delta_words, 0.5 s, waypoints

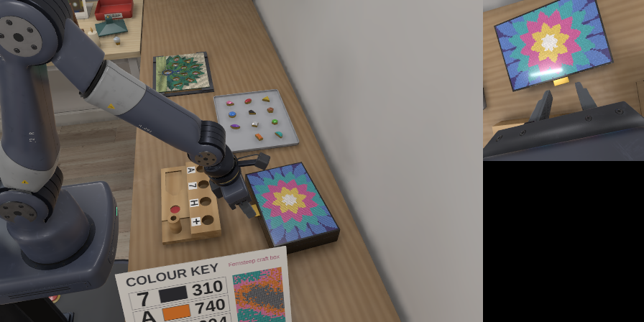R -2 681 545, 33 94 10, 27 1 -96, 48. Base. Camera 758, -2 70 71, 100 2 0

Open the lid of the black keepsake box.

R right 14 down 34 away 7 tipaway 0 B500500500
